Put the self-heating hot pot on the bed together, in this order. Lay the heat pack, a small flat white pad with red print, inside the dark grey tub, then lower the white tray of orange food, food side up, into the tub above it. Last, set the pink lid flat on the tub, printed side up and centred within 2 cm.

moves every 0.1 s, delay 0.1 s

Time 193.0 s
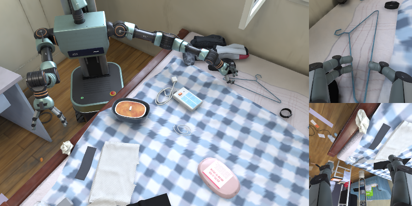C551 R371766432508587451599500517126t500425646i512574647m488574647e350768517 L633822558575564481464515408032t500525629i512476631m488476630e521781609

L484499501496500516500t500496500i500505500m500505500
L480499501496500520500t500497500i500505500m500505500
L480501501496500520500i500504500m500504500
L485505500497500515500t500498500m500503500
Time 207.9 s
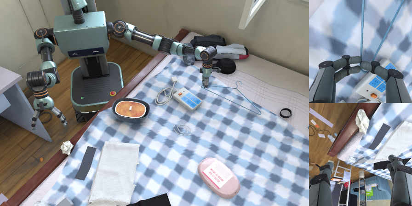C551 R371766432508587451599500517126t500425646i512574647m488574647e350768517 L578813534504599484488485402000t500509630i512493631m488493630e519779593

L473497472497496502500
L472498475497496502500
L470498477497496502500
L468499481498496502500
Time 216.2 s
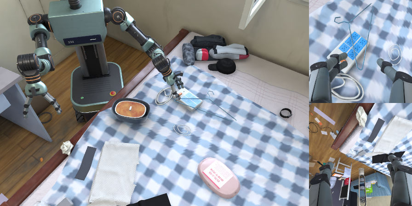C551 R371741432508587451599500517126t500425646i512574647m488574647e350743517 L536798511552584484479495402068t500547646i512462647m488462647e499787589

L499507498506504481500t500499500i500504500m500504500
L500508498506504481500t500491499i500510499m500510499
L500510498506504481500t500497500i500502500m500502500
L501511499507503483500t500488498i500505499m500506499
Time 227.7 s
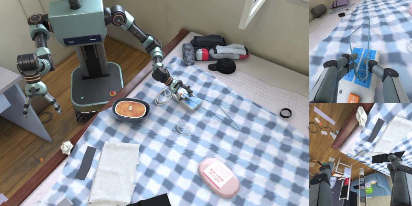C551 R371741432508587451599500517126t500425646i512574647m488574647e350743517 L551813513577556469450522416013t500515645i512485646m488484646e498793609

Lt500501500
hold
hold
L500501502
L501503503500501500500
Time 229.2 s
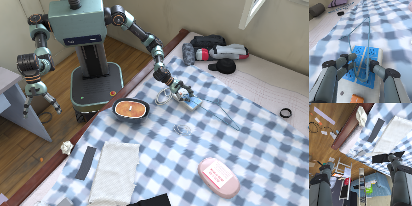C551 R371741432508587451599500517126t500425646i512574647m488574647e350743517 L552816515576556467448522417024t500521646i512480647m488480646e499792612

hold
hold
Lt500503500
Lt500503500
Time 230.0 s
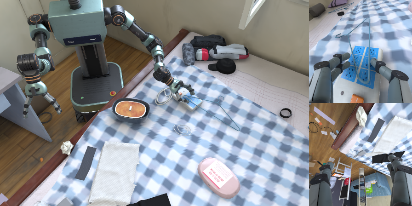C551 R371741432508587451599500517126t500425646i512574647m488574647e350743517 L552816515576556467448522417047t500533645i512468647m488468646e499792612

hold
hold
L502494499t500512500i500492500m500492500
L505490497499500500500t500523499i500484500m500484500
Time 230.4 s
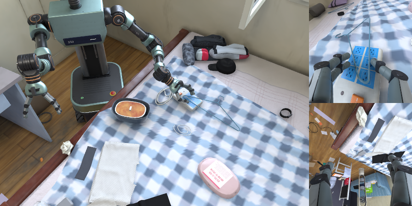C551 R371741432508587451599500517126t500425646i512574647m488574647e350743517 L552816515576556467448522417048t500533645i512468647m488468646e499792612

L510490495497499499500t500518499i500486500
L513494494496499499500t500506500
L514497493496499499500
L514499493496498499500t500497501
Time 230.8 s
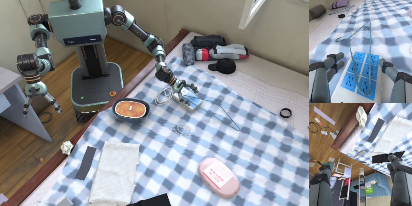C551 R371741432508587451599500517126t500425646i512574647m488574647e350743517 L557813512577555466449519416081t500551645i512453647m488453647e501791611

L514500494496498499500t500498500
L514500494496499498500
L514500494496499498500
L513501494495498499500
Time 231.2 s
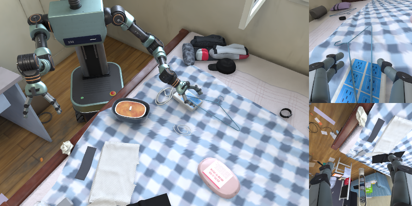C551 R371741432508587451599500517126t500425646i512574647m488574647e350743517 L563814509578551465451515414079t500549646i512453647m488452646e500791607

L511504495
L509509496497499499500
L505510498
L501509500
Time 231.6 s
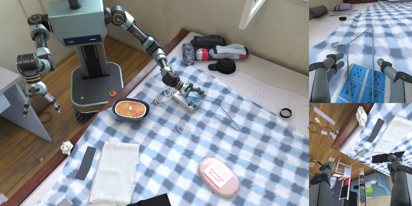C551 R371741432508587451599500517126t500425646i512574647m488574647e350743517 L568817507579549464453511412079t500549645i512453647m488452646e499792604

L499505501
hold
hold
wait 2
L500497502
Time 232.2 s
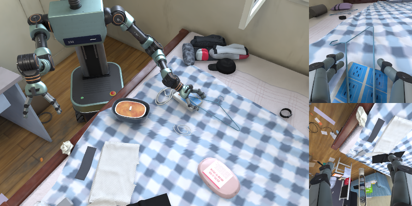C551 R371741432508587451599500517126t500425646i512574647m488574647e350743517 L568819507580549464453511412079t500549645i512453647m488452646e498793604

hold
hold
L499498500
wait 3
Lt500492500i500505500m500505500
Lt500490500
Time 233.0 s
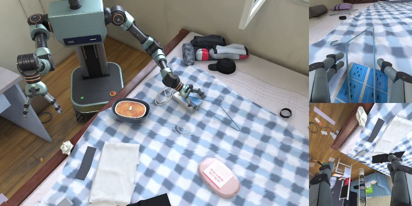C551 R371741432508587451599500517126t500425646i512574647m488574647e350743517 L568819507580549464453511412079t500549645i512453647m488452646e498793604

Li500505500m500505500
Li500505500m500505500
Li500505500m500505500
Lt500498500i500501500m500502500
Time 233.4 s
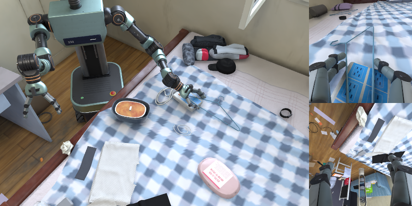C551 R371741432508587451599500517126t500425646i512574647m488574647e350743517 L568819507580549464453511412065t500540646i512458647m488457646e498793604

Lt500494499i500502500m500504500
Lt500490499i500505500m500506500
Lt500490498i500505499m500508499
Lt500489499i500506499m500511499
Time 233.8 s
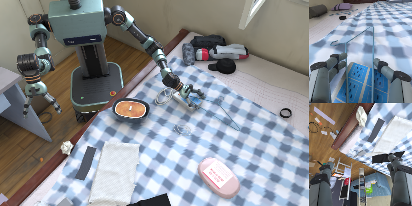C551 R371741432508587451599500517126t500425646i512574647m488574647e350743517 L568819507580549464453511412061t500538645i512462647m488457647e498793604

Lt500491499m500511499
Lt500494499i500501500m500510499
Lt500496500i500499501m500508500
L499496501t500498500i500497501m500507500
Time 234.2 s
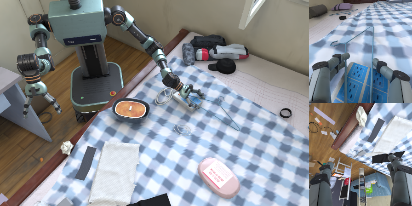C551 R371741432508587451599500517126t500425646i512574647m488574647e350743517 L568819507580549464453511412057t500536645i512467646m488456647e498793604

L499493500500501500500t500498500i500497500m500506500
L500492499501502500500t500498500i500497500
L500493498502502500500t500498500m500505500
L499495497502503500500t500497500i500499500m500507500
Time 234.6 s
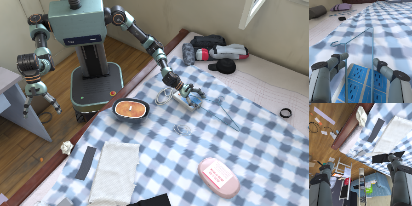C551 R371741432508587451599500517126t500425646i512574647m488574647e350743517 L568817507579549463452512413060t500538646i512464646m488457647e499792605

L499496497502504500500t500494499i500502500m500509499
L500497498502504500500t500493499i500503500
L500497498502504500500
L500497497502503500500t500494499m500507500
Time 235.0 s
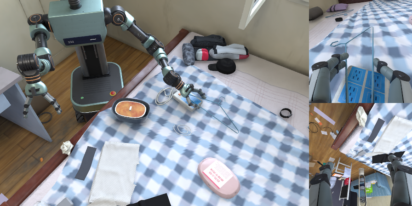C551 R371741432508587451599500517126t500425646i512574647m488574647e350743517 L568816505577550461448514416059t500538646i512465647m488457647e500791604

L499497498502503499500t500495500i500499500
L499498499t500497500i500498500m500506500
L499498500t500498500m500505500
Li500498500
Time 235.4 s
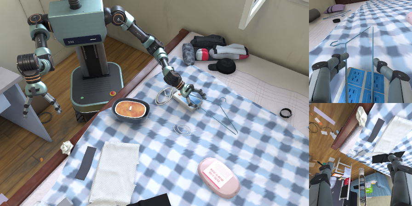C551 R371741432508587451599500517126t500425646i512574647m488574647e350743517 L568816504576551459445517418060t500538646i512465647m488457647e501790604

hold
Lt500496499i500500499m500507499
Lt500494499i500501500m500508499
Li500502500
L501498498
L503499493500501500500t500495499m500507500
L505499488500502500500t500496499i500499500m500506500
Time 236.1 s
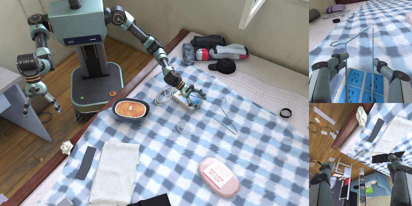C551 R371741432508587451599500517126t500425646i512574647m488574647e350743517 L568816503576551459445517418059t500538646i512465646m488457646e500790604

L506498484500503500500
L508498480500504500500t500497500i500498500m500505500
L509498477500504500500m500506500
L510498474500505500500t500496500i500499500m500507500
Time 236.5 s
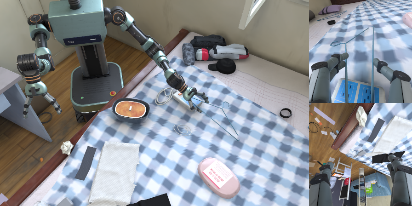C551 R371741432508587451599500517126t500425646i512574647m488574647e350743517 L572816496574551456441517421060t500538645i512464646m488457647e499790597

L509499473500505500500t500494499i500501500m500508499
L509500472499505499500i500502500
L507501472499506499500
L506501472499506499500t500497500m500506500
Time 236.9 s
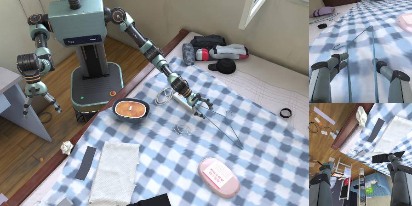C551 R371741432508587451599500517126t500425646i512574647m488574647e350743517 L575816485571551451436517425057t500536645i512464646m488459646e496788584

L506501473499505499500t500506501i500498501m500500501
L504501476498504499500t500507501i500497500
L502500486499503499500t500506500i500498500
Lt500501500
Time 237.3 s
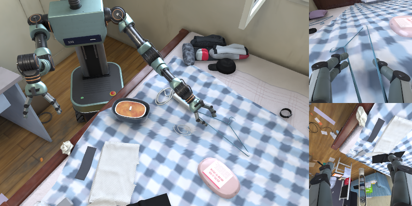C551 R371741432508587451599500517126t500425646i512574647m488574647e350743517 L578818473568549445431516430059t500539646i512463647m488462647e494781571

hold
L499498501
L499498500501500499500t500499500
L499496500503501497500
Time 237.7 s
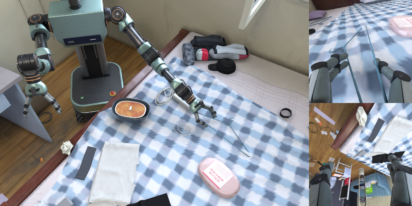C551 R371741432508587451599500517126t500425646i512574647m488574647e350743517 L578818472567549445430517430060t500539646i512463647m488462647e493780570

L499495500505502496500
L498494499507502495500
L498494498509502494500
L498493498510503493500
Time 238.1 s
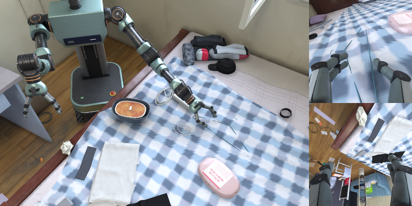C551 R371741432508587451599500517126t500425646i512574647m488574647e350743517 L578816472569549447430527434059t500539646i512463647m488462647e493779569

L498494499510503493500
L499494499510503493500
L499493498510503493500
L499494499509503494500
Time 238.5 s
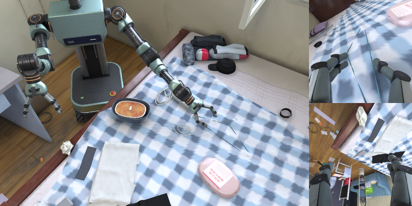C551 R371741432508587451599500517126t500425646i512574647m488574647e350743517 L578815471572549451431543442059t500539646i512463647m488462647e492778566

L498495499508502495500
L498495500507502496500
L498496500504501497500
hold
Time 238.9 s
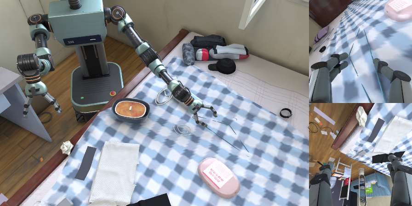C551 R371741432508587451599500517126t500425646i512574647m488574647e350743517 L577813470574550454432554450059t500539646i512463647m488462647e491776564

L499498501
hold
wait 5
L496487503500498505500
L492476504500496511500
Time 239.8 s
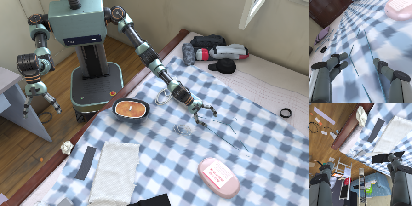C551 R371741432508587451599500517126t500425646i512574647m488574647e350743517 L577813470574549454433554450059t500539646i512463647m488462647e490776563

L488467506500494518500
L484464508500492524500
L481462511501491527500
L479466512501491528500
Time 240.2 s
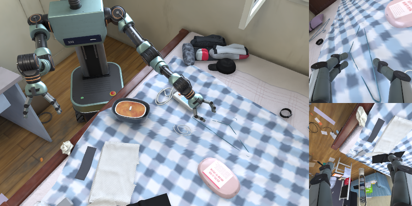C551 R371741432508587451599500517126t500425646i512574647m488574647e350743517 L573802472564566460426538444059t500539646i512463647m488462647e493772563

L479470513502490529500
L481474513502490527500
L483479511502491522500
L487485509502493516500
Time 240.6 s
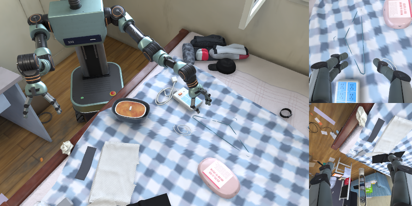C551 R371741432508587451599500517126t500425646i512574647m488574647e350743517 L564791477538587469425509434059t500539646i512463647m488462647e497759559

L493491506502496509500
hold
hold
L499499501500500500500
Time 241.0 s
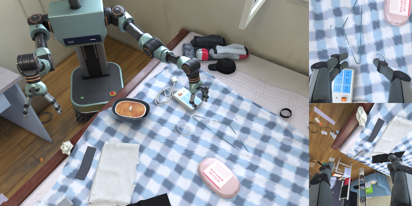C551 R371741432508587451599500517126t500425646i512574647m488574647e350743517 L561787480527593473429500430059t500539646i512463647m488462647e497751556

hold
hold
hold
Lt500505501i500494501m500495501
Lt500517503i500485502m500483502
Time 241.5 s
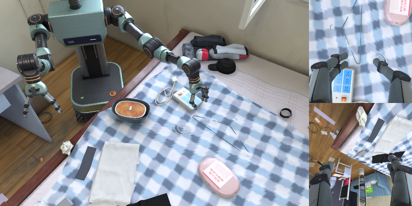C551 R371741432508587451599500517126t500425646i512574647m488574647e350743517 L561787480526593473429500430059t500539646i512463647m488462647e497751556

L498498501t500526502i500471501m500476501
Lt500529498i500471499m500470498
Lt500519497i500482498
Lt500510498i500490498m500488498
